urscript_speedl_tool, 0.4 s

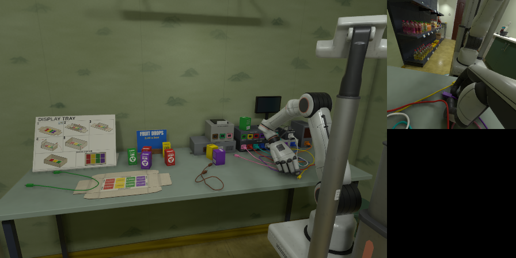R 554 573 1154, 42 91 -4, 0 -4 -100, 3, tips 25 49 154, 25 85 157, 9 62 105, -14 57 94, -30 56 85. Base. Camera 1391, 0 27 96, 100 -1 0

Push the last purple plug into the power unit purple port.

speedl(in_tool([0.000, 0.000, 0.000, 0.00, 0.00, 0.00]), a=5)
rq_move(255)
set_thumb([0.001, -0.006, -0.002])
set_index([0.000, -0.003, -0.001])
set_middle([0.000, 0.000, 0.000])
set_ring([0.000, 0.000, 0.000])
set_little([0.000, 0.000, 0.000])
set_base([0.000, 0.000, 0.000])
